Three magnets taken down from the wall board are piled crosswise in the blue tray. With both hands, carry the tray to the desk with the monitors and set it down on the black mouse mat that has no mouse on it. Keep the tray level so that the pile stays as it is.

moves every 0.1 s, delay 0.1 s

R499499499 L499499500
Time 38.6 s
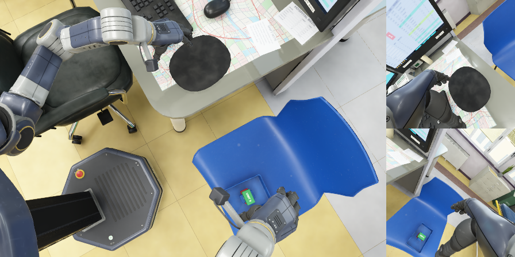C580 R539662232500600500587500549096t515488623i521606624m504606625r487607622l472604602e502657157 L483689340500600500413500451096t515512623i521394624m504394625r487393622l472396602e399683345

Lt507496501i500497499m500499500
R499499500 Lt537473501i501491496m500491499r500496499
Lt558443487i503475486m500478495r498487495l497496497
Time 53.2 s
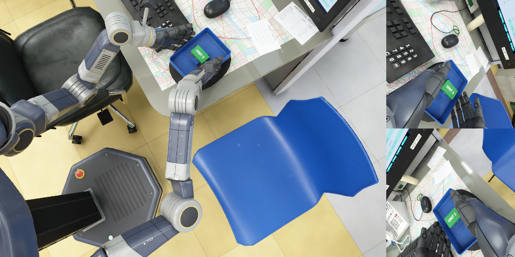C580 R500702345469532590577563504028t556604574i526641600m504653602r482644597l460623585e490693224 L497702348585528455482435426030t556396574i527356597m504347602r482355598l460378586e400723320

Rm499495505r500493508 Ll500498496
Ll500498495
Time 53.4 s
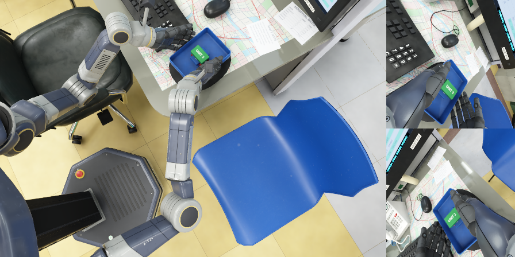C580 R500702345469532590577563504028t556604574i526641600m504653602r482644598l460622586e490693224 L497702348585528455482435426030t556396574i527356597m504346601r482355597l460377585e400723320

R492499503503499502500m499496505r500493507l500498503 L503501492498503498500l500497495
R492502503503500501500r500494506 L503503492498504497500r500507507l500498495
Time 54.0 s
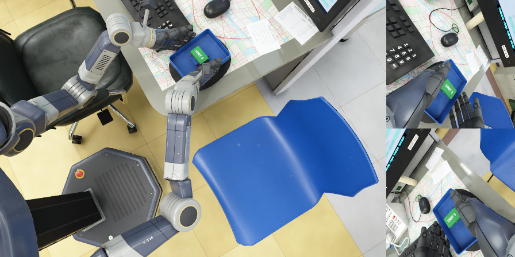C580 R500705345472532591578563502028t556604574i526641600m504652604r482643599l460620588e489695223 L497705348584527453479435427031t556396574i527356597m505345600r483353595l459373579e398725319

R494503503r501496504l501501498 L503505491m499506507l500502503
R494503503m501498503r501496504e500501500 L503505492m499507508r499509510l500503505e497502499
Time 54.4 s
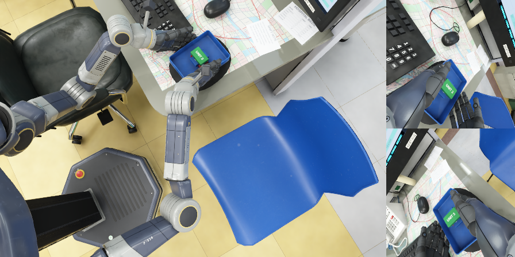C580 R499707345472532591578563502028t556604574i526641600m505653603r483644599l462621587e489695223 L497706348584526453479435427031t556396574i527356597m506346601r484354596l460375582e397726318

R495506503m500494506r500497504l499500497 L504507491m498507508r498510511
R500499499500500500500m499493506 L501499499500500500500m497507507r497510510l500502503
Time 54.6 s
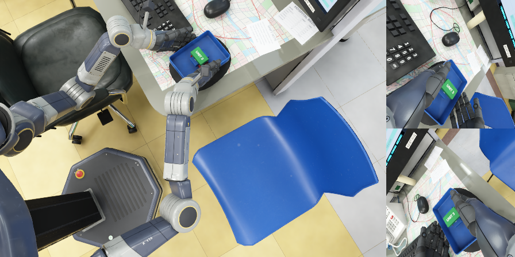C580 R499708345472532591578562502028t556604574i526641600m506652604r484644599l462622587e489695223 L497707348584527453479436426030t556396574i527356597m506347602r485355597l460376583e397726318

Rm498498501r499497503l498501496 Lr496510510l500502503
Rm498501498r499499501l499502498 Lm498504504
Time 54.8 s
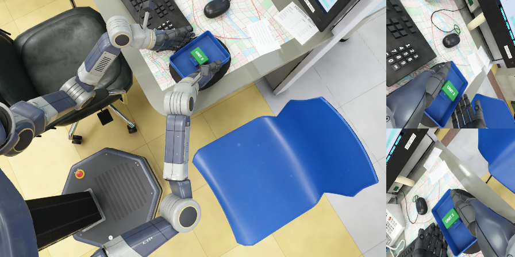C580 R500708344474534590579561500027t556604574i526641600m505649607r483642601l461621585e489695223 L497707349584529454481437425028t556396574i527356597m503351606r481359601l460377585e397725319

Rm499502497r500499501
Rm500501497r500500499 Lm500501502r500505505
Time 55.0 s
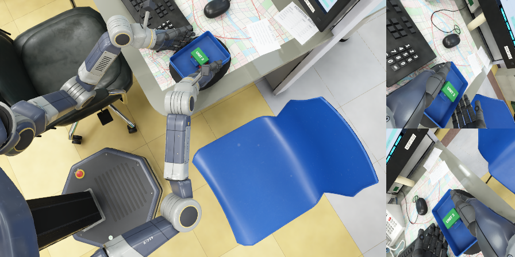C580 R500707344474533590579562500028t556604574i526641600m504651605r482643600l460623584e489695223 L497707349584528454480437425028t556396574i527356597m503351606r481359602l460378586e397726318

R497498501i500500499m500500497l500499502 Lm500501501r501504504l500500499
Rr500500499l500500501 Lm501501501
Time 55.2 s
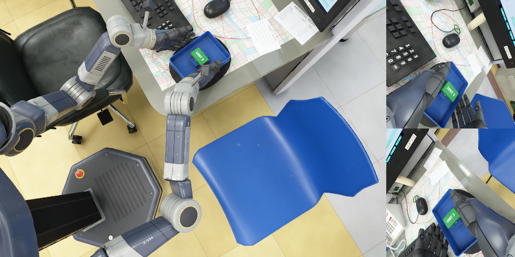C580 R500707344473533591579562501028t556604574i526641600m504653603r482644598l460623584e489695223 L497707349584528454480436425028t556396574i527356597m503351607r481359602l460378586e397726318

R498498500m500499498r500499501 L500499497m501499498
R500498498i501504495m500498500 L499499498m501500500r501503503
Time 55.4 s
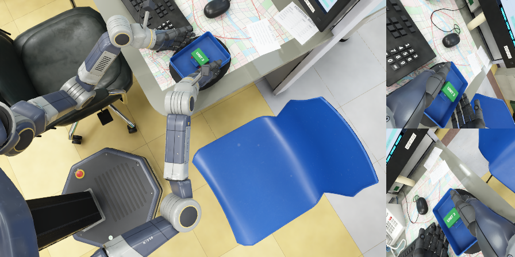C580 R500707345473533590578562501027t556604574i526639602m504653600r482645597l460623585e489695223 L497707349584527454480436426028t556396574i527356597m503351606r481359602l460378585e397726318

R501498496m500499500 L498499500m501497497
R502498494m500500499r501498503 L496499502m501497497r501502502l500500501
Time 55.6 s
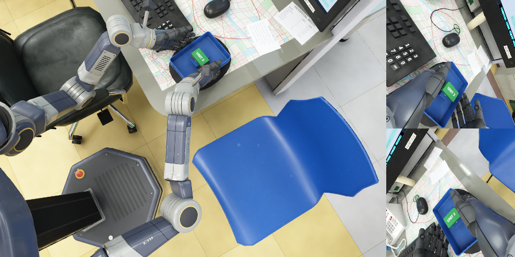C580 R500707344473532591578562501027t556604574i527640601m504652601r482644597l460623585e490695222 L497707349584527453479436426029t556396574i527356597m504350605r482360603l460378585e397726318

R504497494m500499502 L495498504m501497497r501501501
R505496494i500503496m500500502r500501500 L495496504r501497496
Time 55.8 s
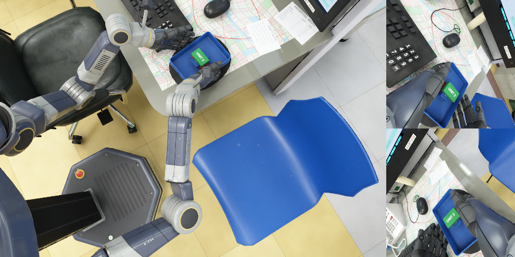C580 R501707343472532591578562502027t556604574i527641601m504652600r483643599l460623585e490696221 L496707350584527453479436426030t556396574i527356597m504347603r482361604l460377585e397726319

R503490492m500500502r500502498 L494490503m500499499r500495494
R500481490m500499503 L491481501r500495495
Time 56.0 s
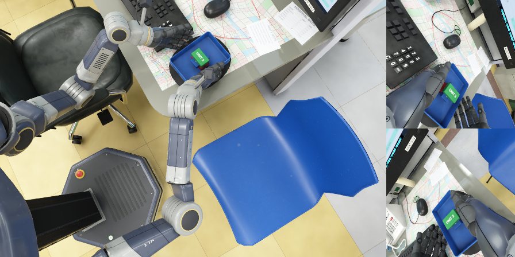C580 R502705342472532591578563502027t556604574i526641601m504652602r482645598l460623585e491695220 L494705351584527453479436426030t556396574i527356597m505347602r483358601l460378586e396725319

R496472487m500500501e508489495 L487472497r500497497l500500499
R491464483m500501500r500499500 L483463494
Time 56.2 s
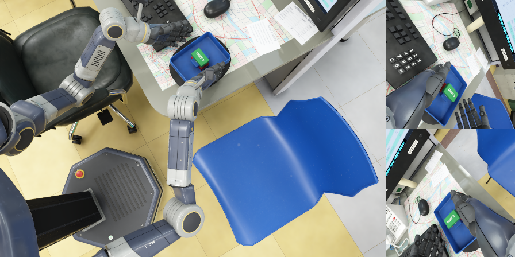C580 R501699339472532591578563502027t556604574i526641601m504652604r483643600l460623585e493693219 L492699351584527453479436426030t556396574i527356597m504346602r482355598l460378586e397723322

R488460480m500502498r500499500 L480459491
R487461479r500499500 L478461490
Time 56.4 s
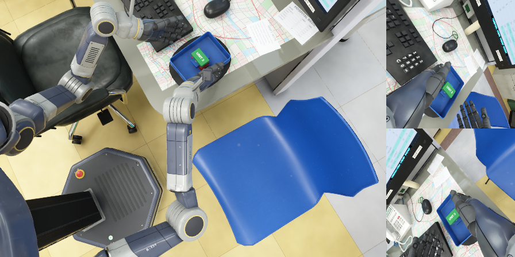C580 R499691335473532591578562502028t556604574i526641601m504653602r483641603l460623585e494691218 L487690349584527453479436426030t556396574i527356597m504346602r483355598l460378585e397720325

R488466481r499504494e507487495 L480467490e499486515
R491476485 L484475492
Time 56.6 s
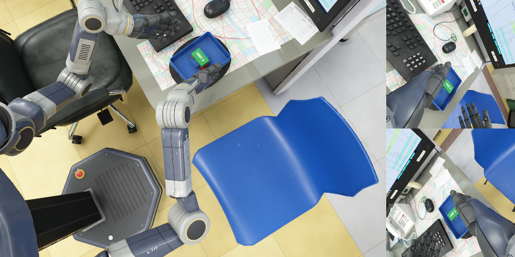C580 R496683331473532591578562502028t556604574i526641601m504653602r483639604l460623585e496688217 L483683347584527453479436426030t556396574i527356597m504346602r483355598l460378585e397717328

R494485490 L490485495
R497493495r500504495
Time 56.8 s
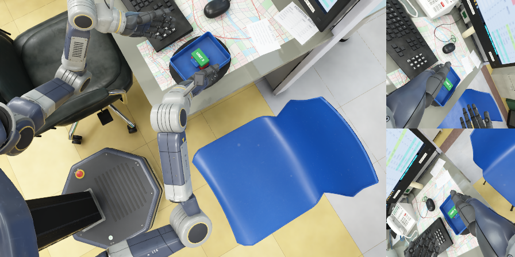C580 R495680328473532591578562502028t556604574i526641601m504654602r482642602l460623585e497687216 L480679346584527453479436426030t556396574i527356597m504346602r483355598l460378585e397715330

L499498498l500500501
hold
